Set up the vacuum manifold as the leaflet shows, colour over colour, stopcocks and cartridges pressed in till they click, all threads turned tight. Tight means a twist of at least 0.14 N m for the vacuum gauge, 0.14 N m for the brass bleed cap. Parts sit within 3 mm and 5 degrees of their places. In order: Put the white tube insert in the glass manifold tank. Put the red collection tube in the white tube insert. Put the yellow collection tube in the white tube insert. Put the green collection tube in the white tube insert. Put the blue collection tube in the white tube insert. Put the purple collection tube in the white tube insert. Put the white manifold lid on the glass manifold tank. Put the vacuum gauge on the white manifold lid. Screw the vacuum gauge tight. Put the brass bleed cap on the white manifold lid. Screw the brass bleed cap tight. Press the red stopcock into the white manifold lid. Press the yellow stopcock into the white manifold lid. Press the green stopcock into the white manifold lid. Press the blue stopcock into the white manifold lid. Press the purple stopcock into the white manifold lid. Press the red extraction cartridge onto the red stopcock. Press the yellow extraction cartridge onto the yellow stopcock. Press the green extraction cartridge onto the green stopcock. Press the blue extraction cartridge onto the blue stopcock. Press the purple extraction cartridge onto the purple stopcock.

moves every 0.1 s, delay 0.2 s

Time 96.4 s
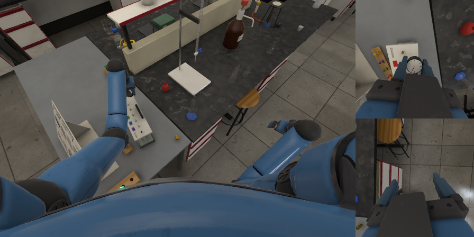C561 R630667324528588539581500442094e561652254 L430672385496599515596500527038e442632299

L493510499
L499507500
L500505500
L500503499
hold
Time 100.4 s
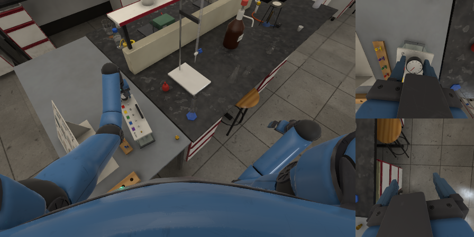C561 R630667324528588539581500442094e560652254 L422681384496600508587500549047e438630301

L500498500498448497500
L500499500500447498500
L500499499500447499500
L500499499500447499500
L500500500501447499500
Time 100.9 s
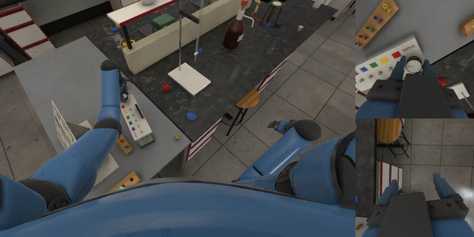C561 R630667324528588539581500442094e560652254 L422680384499600500500500600047e437626305

L500500500501448499500
L500500500500450500500
L500499500500453500500
L500499500500464500500
L500500500500476500500
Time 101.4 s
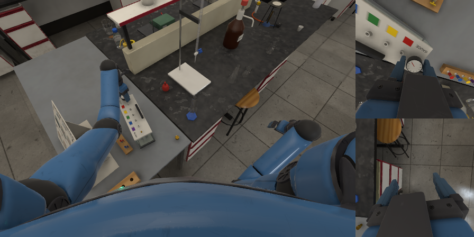C561 R630667324528588539581500442094e560652254 L422680384500600500421500562047e436625305

L500500500500488500500
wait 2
L500500500500500500460
L500500500500500500460
L500499500500500500460
hold
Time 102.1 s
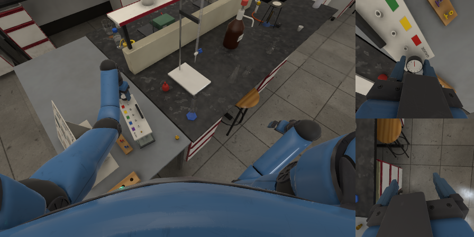C561 R630667324528588539581500442094e560652254 L422680384500600500403500526047e436625305

L500500499500500500460
L500500499500500500490
L500500499500506500490
L500500499500527500490
L500500499500547500500
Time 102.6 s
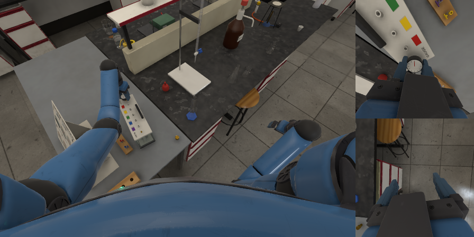C561 R630667324528588539581500442094e560652254 L422680384500600500403500526038e436625305

L500500500500554500500
L500500500500556500500
L499500500500556500500
L499500500500556500500
L499500500500556500500
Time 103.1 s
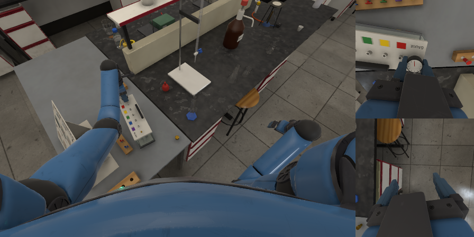C561 R630667324528588539581500442094e560652254 L422680384500600500463500593038e436625306

L500500500500556500500
L500500500500556500500
L500500500500556500500
L500500501500557500500
L500500501500556500500
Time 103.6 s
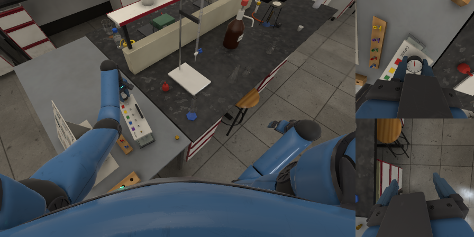C561 R630667324528588539581500442094e560652254 L422680384500600500565500576038e436626305

L500500500500556500500
L500500500500557500500
L500500501499556500500
L501500501500556500500
L501500501500556500500
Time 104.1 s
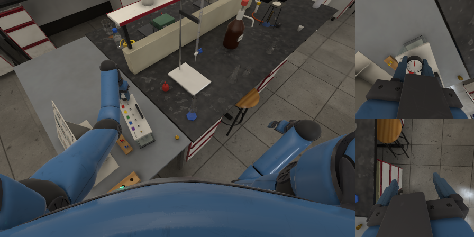C561 R630667324528588539581500442094e560652254 L422680384500600500598500478038e436626305

L501500500500556500500
L501500500500557500500
L502500500500557500500
L502500500500556500500
L502500500500556500500
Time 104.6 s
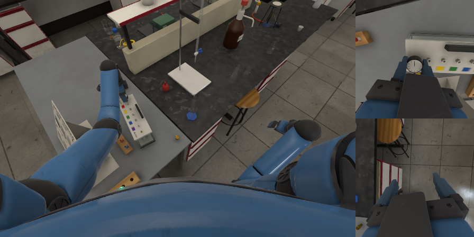C561 R630667324528588539581500442094e561652254 L422680384500600500526500403038e436626305

L502500500500557500500
L502500499500556500500
L502500499500556500500
L501500500500551500500
L501500500500530500500
